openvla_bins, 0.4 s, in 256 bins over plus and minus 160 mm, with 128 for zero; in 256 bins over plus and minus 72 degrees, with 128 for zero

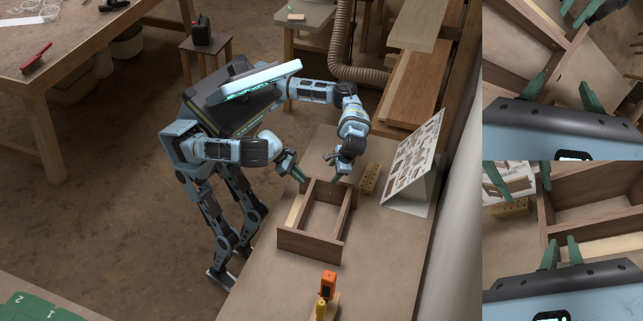R 249 73 1948, 70 66 26, -37 65 -66, 20. L 371 48 1921, -22 51 83, 0 -86 52, 67. Base. Camera 2312, -5 -73 -68

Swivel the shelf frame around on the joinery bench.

119 94 64 129 128 134 46 104 139 105 114 158 161 117 128 128 128
